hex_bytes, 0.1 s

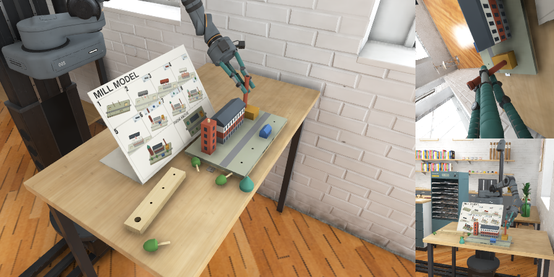R 145 522 971, 54 59 -60, -71 70 4, 23. Base. Camera 650, 0 61 79, 100 0 0

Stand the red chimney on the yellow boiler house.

7FC806805800800800E1A800800800
